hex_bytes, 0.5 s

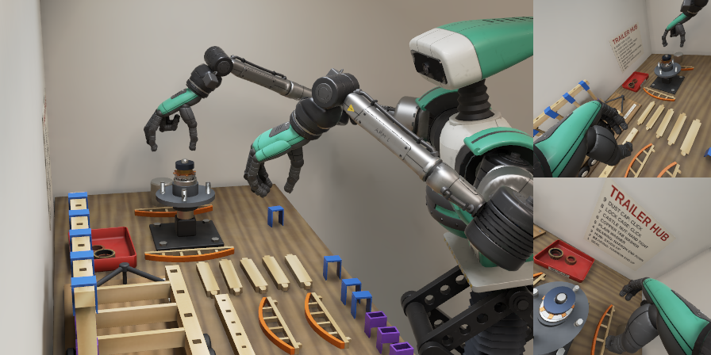R -207 492 1747, 0 100 0, -100 0 -8, 73, tips 15 3 124, 23 91 125, 6 91 125, -10 41 66, -22 39 60. L 28 425 1275, 7 97 25, 97 0 -25, 22, tips 15 -28 125, 21 -65 126, 4 -65 125, -13 -66 122, -27 -68 109. Base. Camera 1541, 1 31 95, 100 -2 0

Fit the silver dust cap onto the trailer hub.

3E892FB297F28167FB3DC800800800800800800800800800800800800800800800800800800800800800C40800800800800800800800800800800800800800800800800800800
